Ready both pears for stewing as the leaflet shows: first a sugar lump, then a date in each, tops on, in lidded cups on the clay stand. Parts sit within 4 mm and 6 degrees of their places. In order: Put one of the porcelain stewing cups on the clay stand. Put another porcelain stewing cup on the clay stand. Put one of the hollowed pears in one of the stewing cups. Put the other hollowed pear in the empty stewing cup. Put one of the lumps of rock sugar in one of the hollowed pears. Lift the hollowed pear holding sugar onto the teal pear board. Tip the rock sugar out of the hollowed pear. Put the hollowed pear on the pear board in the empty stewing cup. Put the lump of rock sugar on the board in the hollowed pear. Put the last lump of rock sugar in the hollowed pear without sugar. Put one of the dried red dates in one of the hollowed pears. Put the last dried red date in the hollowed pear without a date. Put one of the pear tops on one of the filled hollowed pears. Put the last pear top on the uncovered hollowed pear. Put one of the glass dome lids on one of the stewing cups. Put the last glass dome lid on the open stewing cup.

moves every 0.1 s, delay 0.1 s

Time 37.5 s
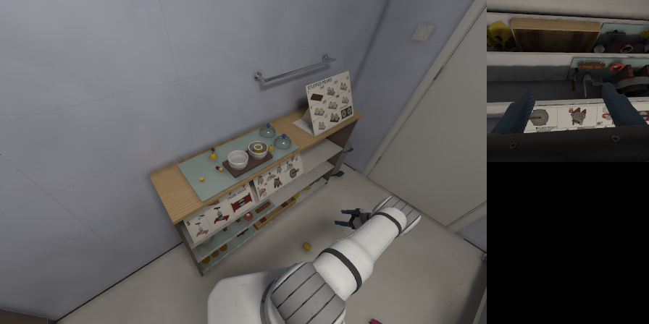C545 R637741383447569549432500427080e617630321

hold
R500501500
R500504500e500504500
R500508500e500507500
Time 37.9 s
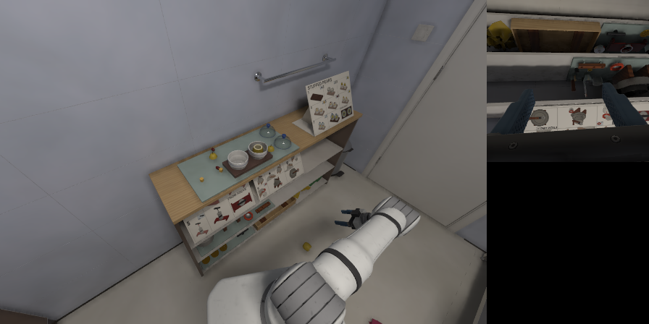C545 R638741383447569549432500427080e617630321

R500511500e500511500
R500514500e500514500
R500517500e500517500
R500521500e500520500
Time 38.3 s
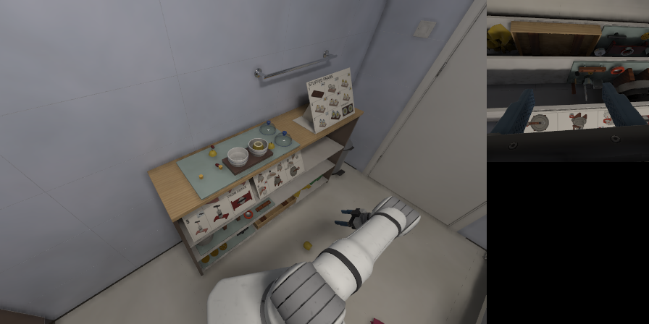C545 R637741383447569549432500427080e617630321

R500522500e500522500
R500525500e500525500
R500528500e499528500
R500528500e499528500
